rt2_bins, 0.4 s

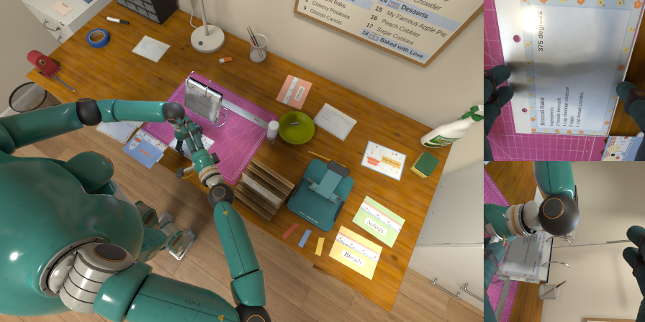R 396 -126 283, 45 88 -15, 17 8 98, 120, tips 0 -69 145, 12 68 147, -12 68 146. L 447 -23 23, 1 -1 -100, -100 -2 -1, 104, tips 0 61 145, 12 -60 147, -12 -60 147. Base. Camera 218 -458 948, 28 20 -94, 55 -83 -1

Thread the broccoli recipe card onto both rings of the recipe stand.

0 128 128 128 128 128 128 12 128 128 128 128 128 128 128 128 128 128 128 123 130 128 128 44 128 128 128 128 128 128 128 128 128 128 128 128
